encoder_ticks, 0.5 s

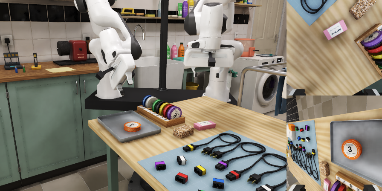R joints -19 22 41 130 5 -5 62, 663 -122 167, 52 39 -76, -61 -47 -64, 80. L joints 11 2 5 126 0 53 16, 573 211 212, 0 0 -100, 0 -100 0, 80. Camera 1599 57 410, -95 -11 -28, -12 99 1
1833,2302,2514,3522,2106,1993,2758,80,2174,2067,2106,3479,2046,2646,2233,80

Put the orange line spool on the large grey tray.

1827,2301,2521,3521,2106,1998,2757,80,2174,2067,2106,3480,2046,2646,2233,80
